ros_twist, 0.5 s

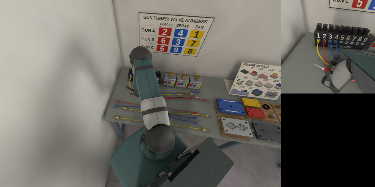R 553 -185 60, 40 35 -84, 40 -90 -18, 1, tips 18 37 105, 18 61 108, 6 45 63. Base. Head -37 55. Camera -2 130 953, 46 -34 -82, -60 -80 0

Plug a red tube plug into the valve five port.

twist: {linear: {x: -0.118, y: 0.024, z: 0.030}, angular: {x: 0.51, y: 0.07, z: -0.71}}
gripper: {position: 0.000}
thumb: {thumb_x: 0.000, thumb_y: -0.002, thumb_z: 0.002}
index: {index_x: 0.001, index_y: 0.002, index_z: 0.000}
middle: {middle_x: 0.000, middle_y: 0.000, middle_z: 0.000}
cmd_vel: {linear: {x: 0.000, y: 0.000}, angular: {z: 0.000}}
head: {pan: 0.00, tilt: 0.00}
